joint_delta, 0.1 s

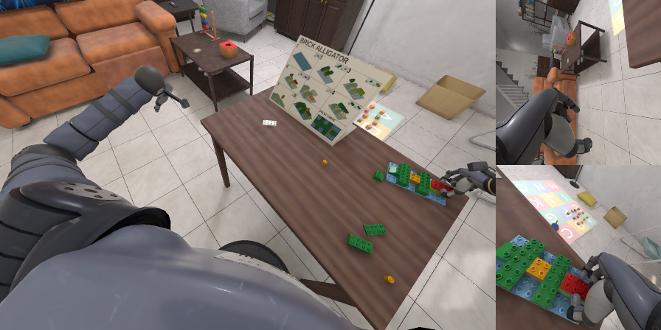R joints 34 51 -17 65 55 -62 5, 603 -527 26, -5 12 -99, 97 -21 -7, 16, tips 17 25 107, 17 67 107, 6 45 63, -10 43 56, -22 42 51. L joints 20 67 -15 104 25 -81 17, 513 561 142, -10 56 -82, -98 -18 0, 34, tips 15 -13 124, 15 -80 125, 6 -44 74, -10 -40 66, -21 -39 59. Torso joints 616. Base. Camera 114 26 573, 50 20 -84, 37 -93 0

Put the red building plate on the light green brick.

R495500501502500502501485t501504497i501493497m500500500r500500500l500500500 L501499499500500499499500t500500500i500500500m500500500r500500500l499500500 B500500500
